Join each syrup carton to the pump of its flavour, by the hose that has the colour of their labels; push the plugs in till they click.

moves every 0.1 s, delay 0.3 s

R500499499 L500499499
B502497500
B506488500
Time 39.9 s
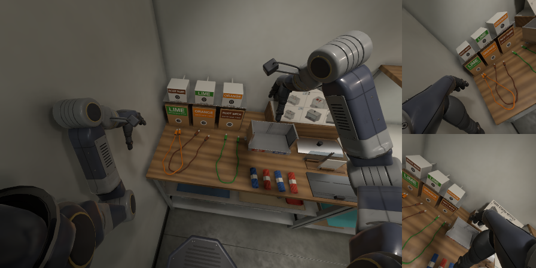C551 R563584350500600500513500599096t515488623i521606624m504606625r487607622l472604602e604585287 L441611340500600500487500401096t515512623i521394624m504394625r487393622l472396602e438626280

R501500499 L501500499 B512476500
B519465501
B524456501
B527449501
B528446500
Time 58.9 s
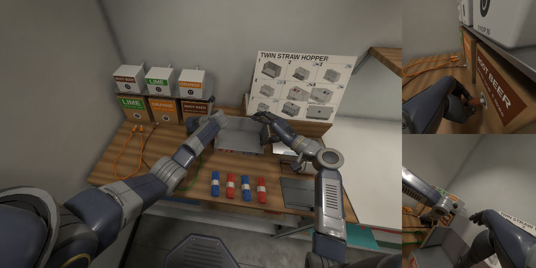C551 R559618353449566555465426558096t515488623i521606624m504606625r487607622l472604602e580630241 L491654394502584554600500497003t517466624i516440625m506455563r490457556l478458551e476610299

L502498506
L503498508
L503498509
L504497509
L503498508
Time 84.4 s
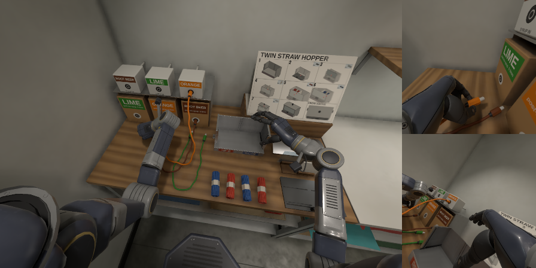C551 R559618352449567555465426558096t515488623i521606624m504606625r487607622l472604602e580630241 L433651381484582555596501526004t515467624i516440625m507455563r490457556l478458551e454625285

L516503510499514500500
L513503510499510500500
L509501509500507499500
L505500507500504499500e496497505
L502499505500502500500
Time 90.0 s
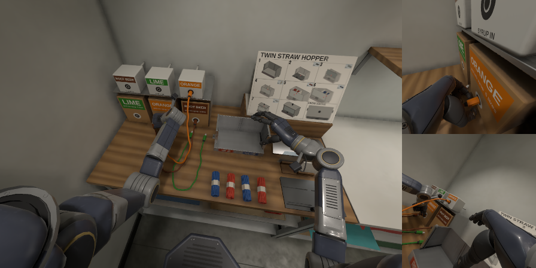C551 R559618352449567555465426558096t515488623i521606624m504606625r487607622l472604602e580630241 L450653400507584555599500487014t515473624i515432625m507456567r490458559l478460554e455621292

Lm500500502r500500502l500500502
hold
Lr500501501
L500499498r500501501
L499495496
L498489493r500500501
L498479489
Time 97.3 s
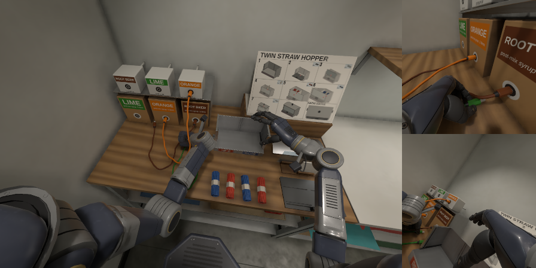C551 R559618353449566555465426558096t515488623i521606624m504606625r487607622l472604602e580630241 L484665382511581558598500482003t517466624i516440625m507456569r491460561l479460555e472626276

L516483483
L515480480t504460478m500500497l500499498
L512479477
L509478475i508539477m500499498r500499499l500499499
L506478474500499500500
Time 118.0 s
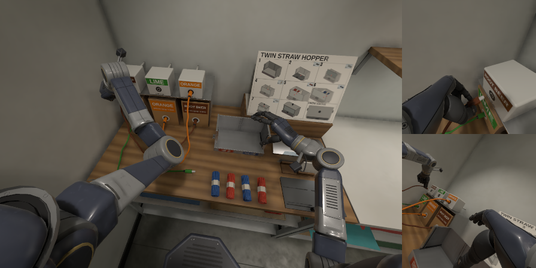C551 R559618352449567555465426558096t515488623i521606624m504606625r487607622l472604602e580630241 L409606396507587549599500487005t517467624i516440626m507455562r490457555l478458551e474598309

L502499502
L503498506
L504498507
L504498507
L502498506t500481493
L501499505
L500499504
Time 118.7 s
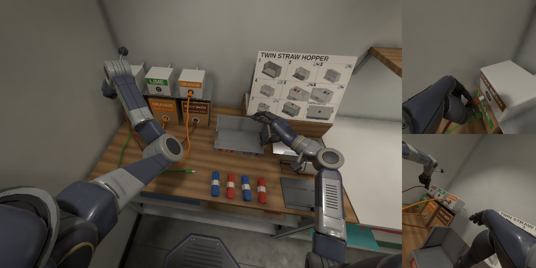C551 R559618352449567555465426558096t515488623i521606624m504606625r487607622l472604602e580630241 L410606398507587549599500487005t517467624i516440626m507455562r490457555l478458551e473597310

L500499503
L500499503
L501499503
Lt501479492i504522491
hold
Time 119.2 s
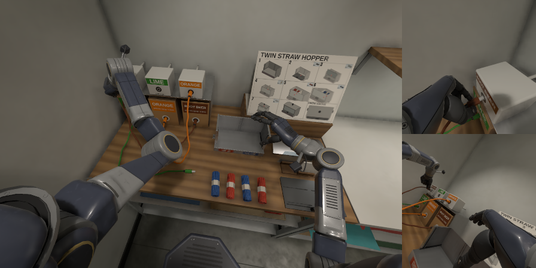C551 R559618352449567555465426558096t515488623i521606624m504606625r487607622l472604602e580630241 L411606401507587549599500487005t516467624i516440626m507455562r490457555l478458551e472595312

Lt502475491i505525489
Lt503472488i506529486
Lt503468485i507533483
Lt504465483i508536480
Lt504462480i508539477
hold
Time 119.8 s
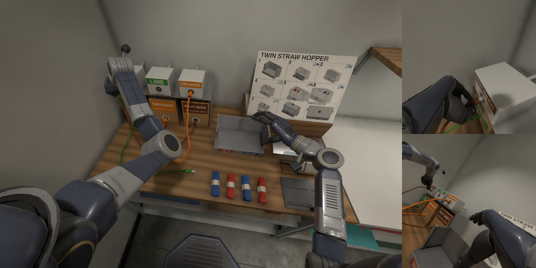C551 R559618352449567555465426558096t515488623i521606624m504606625r487607622l472604602e580630241 L411605402507587549599500487004t516467624i516441626m507455562r490457555l478458551e472595312

hold
L499500501
L497500502
L498499502
L500499503
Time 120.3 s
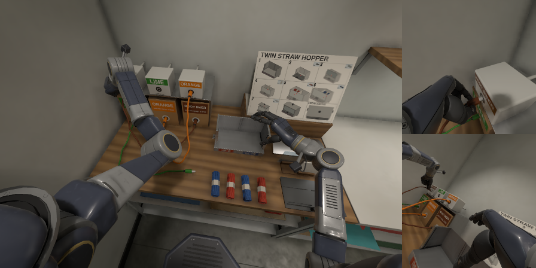C551 R559618352449567555465426558096t515488623i521606624m504606625r487607622l472604602e580630241 L411606402507587549599500487003t515466624i516440626m507455562r490457555l478458551e472595312

L502499504
L504499505
L505499506t508463481i508540476
L505498506
L505498507501501500500
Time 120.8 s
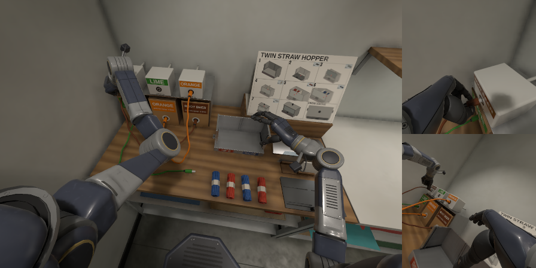C551 R559618353449567555465426558096t515488623i521606624m504606625r487607622l472604602e581630241 L410605404507587549599500488003t513465623i516440626m507455562r490457555l478458551e471594313

L505499509
hold
L505499506
Lt510464481
hold
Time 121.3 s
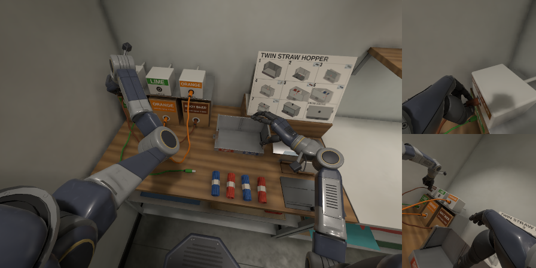C551 R559617353449566555465426558096t515488623i521606624m504606625r487607622l472604602e581630242 L411605406506587549599500488003t512465623i515440626m507455562r490457555l478458551e471593315

hold
L502499500
L500500497
L500499496
hold
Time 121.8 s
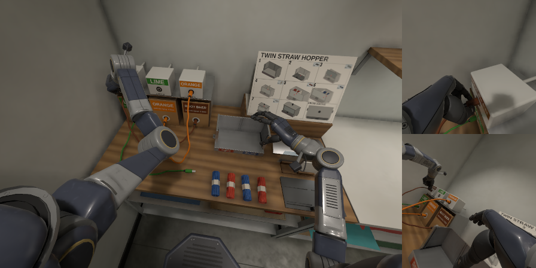C551 R559617353449567555465426558096t515488623i521606624m504606625r487607622l472604602e581630242 L411605406506587549599500488003t513465623i515440626m507455562r490457555l478458551e471592315

L501499498
L501499499t506471487i506531484
L501499500t502490497i502511496
Lt500501500i500499500
Lt500502500i500498500
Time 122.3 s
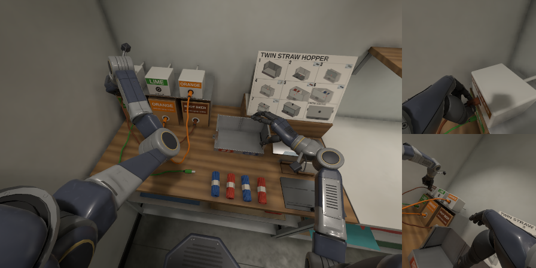C551 R559618352449567554465426558096t515488623i521606624m504606625r487607622l472604602e580630241 L410605405507586550599500487003t515466623i516440626m507455562r490457555l478458551e471593313

Lt500503500i499497500
Lt500504500i499497500
Lt500506500i499495499m500501505r500502504l500501504
Li500497499m500501504r500501503l500501503
Lt500503501m500501507r500502506l501502506
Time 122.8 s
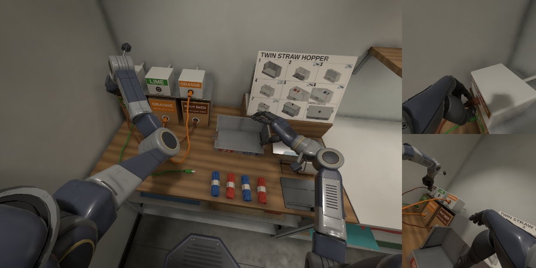C551 R559618352449567555465426558096t515488623i521606624m504606625r487607622l472604602e580630241 L411605405507586550599500487008t515469624i515436626m507455562r490457555l478458551e470593313

Ll500500503
Ll500500503
Lm500500502r500500502l500500502
Lm500500502r500500502
Lr500500502
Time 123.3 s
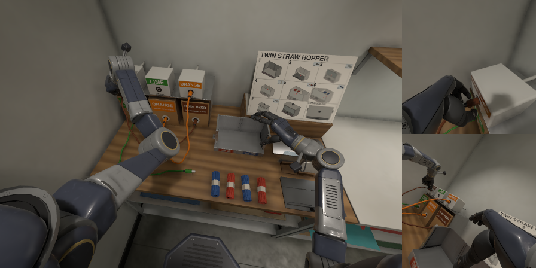C551 R559618352449567555465426558096t515488623i521606624m504606625r487607622l472604602e580630241 L411605405507586550599500487015t514474624i515432625m507457570r490459562l478460556e470593313

Lm499500502r500500502l501500501
Lm499500502r500500502
L499495496m500500502
L499489492l500501501
L501483484500502500500e508498498
L505482476500504500500e513501495
L512485467501507500500e517508489
L520491461500511499500
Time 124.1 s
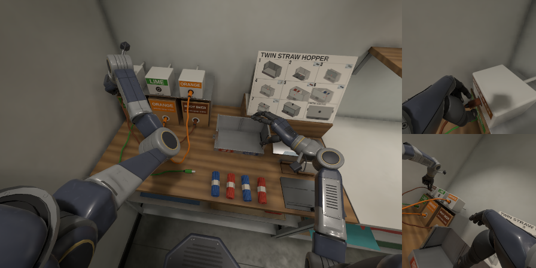C551 R559618352449567554465426558096t515488623i521606624m504606625r487607622l472604602e580630241 L410603404507586550599500487015t514474625i515432625m506457573r490459566l479460559e471593313

L526498457500513499500
L529504456501515499500
L530506456501516499500
L530507456500516499500
L531509457500516499500
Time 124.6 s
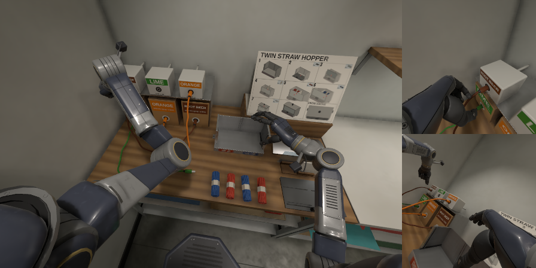C551 R559618352449567554465426558096t515488623i521606624m504606625r487607622l472604602e580630241 L419597386515586549596499472015t514474625i515432625m507457574r490459566l478461560e480599306

L531513458500516498500
L531518460500516498500
L530522461500516499500
L530525462500516499500e492529450
L530526463500516498500
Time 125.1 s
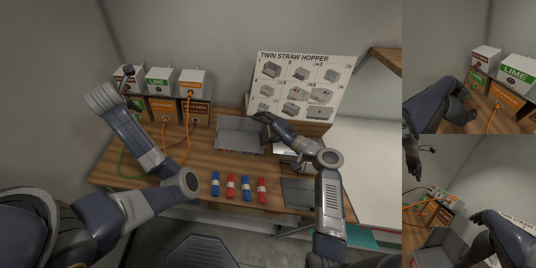C551 R559618352449567554465426558096t515488623i521606624m504606625r487607622l472604602e580630241 L437602363530584544584499445015t514474625i515432625m507457574r490459566l478461560e486612289

L526523467500514498500
L522520472500512499500
L519518476500511499500
L514513482500508499500e422514460
L509507488501505499500e409505474
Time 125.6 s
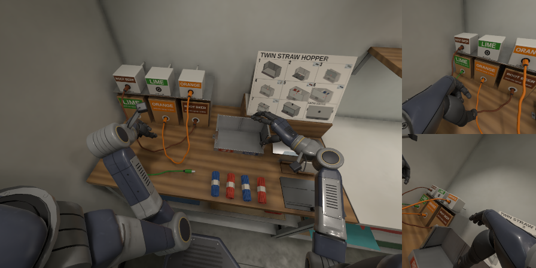C551 R559618353449567554465426558096t515488623i521606624m504606625r487607622l472604602e580630241 L454614344543583535565499424015t514474625i515432625m507457574r490459566l478461560e479628261

L507507490501505499500e414494483
L508508489500505499500e435488486
L508508488499504499500e458487486
L509508489500504499500
L511511488501506500500
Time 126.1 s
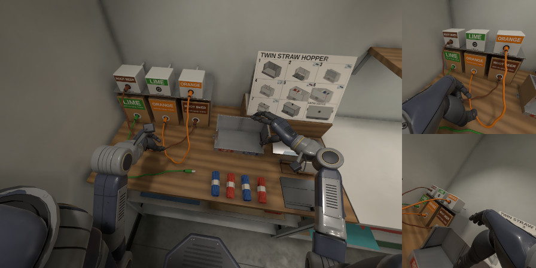C551 R559618353449567554465426558096t515488623i521606624m504606625r487607622l472604602e581630242 L462620335548583530553500415015t514474625i515432625m507457574r490459566l478461560e439633242

L517521483501510500500
L522533480501514499500
L523541481500516498500
L522545485500515499500
L519544491501513499500
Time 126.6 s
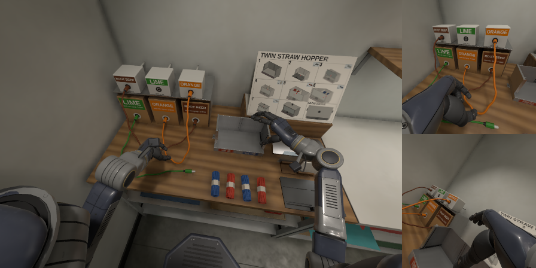C551 R559618353449567555465426558096t515488623i521606624m504606625r487607622l472604602e580630241 L469628328551582524543500410015t514474625i515432625m507457574r490459566l478461560e418624232

L515541497501511499500
L509533504501507500500
L505524510501503500500e501505513
L502515514e502506514
L500509514e504507512
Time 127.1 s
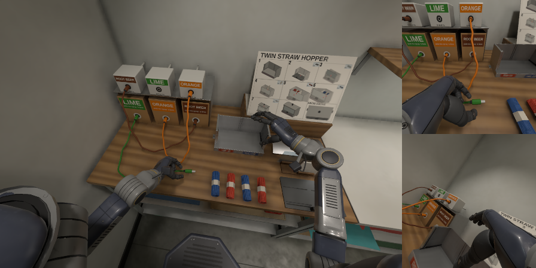C551 R559618353449567555465426558096t515488623i521606624m504606625r487607622l472604602e581630242 L480651322558581510519499402015t514474625i515432625m507457574r490459566l478461560e408616227

L500504510500500500500e504506508
L500501505e503504505
L500500502
Li499500501
hold
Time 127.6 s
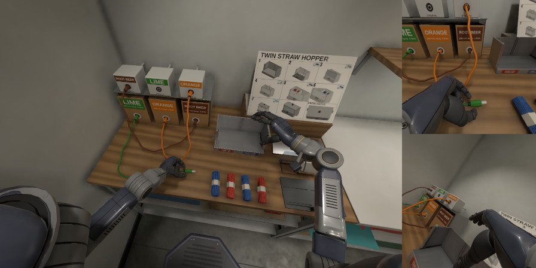C551 R559618353449567554465426558096t515488623i521606624m504606625r487607622l472604602e581630241 L482659328558581509516500401014t514474625i515432625m507457574r490459566l478461560e409619233

hold
L502502502500502500500
L504505504500503500500
L505509504501503500500
L504511503501502500500
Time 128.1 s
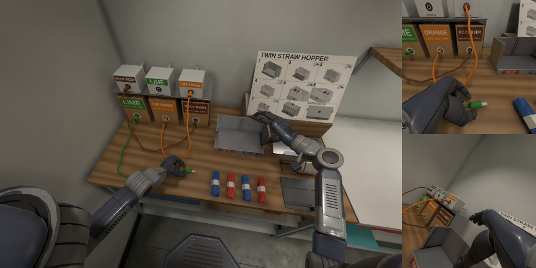C551 R559618353449567555465426558096t515488623i521606624m504606625r487607622l472604602e581630242 L482659329558581509516500401014t514474625i515433626m507457574r490459566l478461560e410620234

L502510501
L500508500
L499505499
L499503499t501495500i501507500
L499502499t501494500
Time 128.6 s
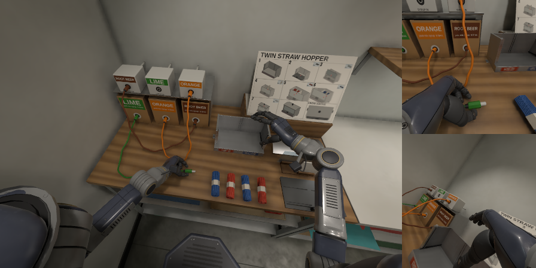C551 R559618353449567555465426558096t515488623i521606624m504606625r487607622l472604602e581630241 L484664331558581507512500401014t514474625i515433626m507457574r490459566l478461560e410621237

L500502499t500494500i501508500
L500502499t499494499i501508499
Lt499498499i500504499
Lt500482494i503519493m500500499r500500499l501500499
Lt502467486i506532484m500500497r500500497l501500497
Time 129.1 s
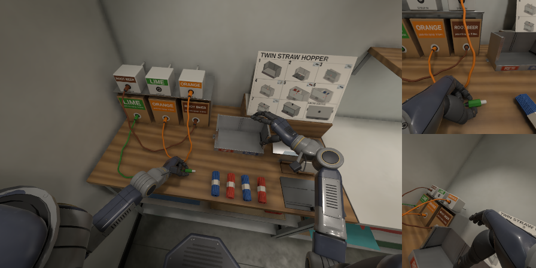C551 R559618353449567555465426558096t515488623i521606624m504606625r487607622l472604602e581630242 L483665331559581507512500401007t516470625i516439626m507457574r490459566l478461560e411621237

Lt504458479i509540476
L499501499m500500497r500500497l501500497
L499499498m500500497r500500497l501499497
L497495497m500500497
L496489495t504463483i508537480m500500497r500500497l500500498
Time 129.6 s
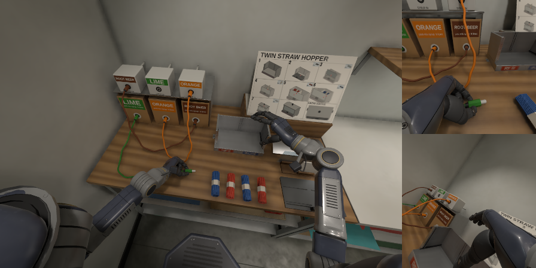C551 R559618353449567555465426558096t515488623i521606624m504606625r487607622l472604602e581630242 L484665331559581507512500401004t516468624i516442626m507457571r490460563l479461557e411621237

L495482494t502470488i506530486m500500497r500499497l500500498
L493476493500498500500t501478493i504523491m500500497l500500498
L491472493500496500500t501479493i504523491m500500497r500499497l500499498e495494492
L491469494499494500500t502477492i504523490m500500497e499497492
L491467496499491501500t503472489i503527487m500499498r500499498l500499499e506502492
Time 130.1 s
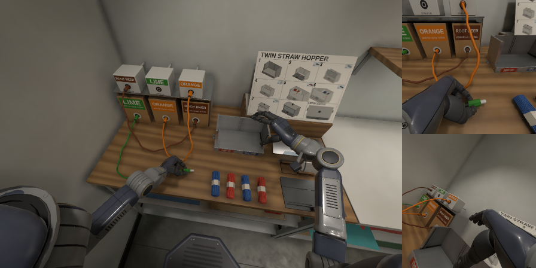C551 R559618353449567555465426558096t515488623i521606624m504606625r487607622l472604602e581630241 L482660329558581507512500401004t516468624i516442626m507457567r490459559l479460553e409619235

L491467498499488501500t504468487i504531485l500499499
L491467500499487501500t505464484i507534482m500499499r499499499
L491467503499486501500t506460481i508538479r499499499
L490469506499485501500t507457478i509541475l500499500
L489472510499484501500i509541474r500499500
